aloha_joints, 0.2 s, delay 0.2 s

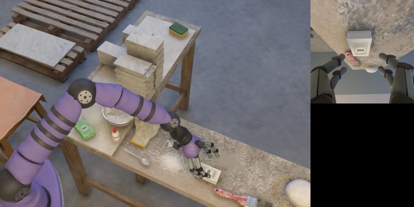R joints -30 55 -39 85 -13 21 -22, 745 -56 58, 49 -48 -73, 70 71 0, 80, tips 18 -48 147, 18 48 146, -18 48 146, -18 -48 147. Torso joints 405. Camera 353 -619 1245, 19 60 -78, 95 -31 -1
[-0.526, 0.958, -0.673, 1.492, -0.221, 0.361, -0.379, 0.64, 0.018, -0.048, 0.147, 0.018, 0.048, 0.146, -0.018, 0.048, 0.146, -0.018, -0.048, 0.147, 0.405]

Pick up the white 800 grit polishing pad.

[-0.526, 0.950, -0.675, 1.510, -0.224, 0.350, -0.381, 0.64, 0.018, -0.049, 0.147, 0.018, 0.048, 0.146, -0.018, 0.048, 0.146, -0.018, -0.048, 0.146, 0.405]
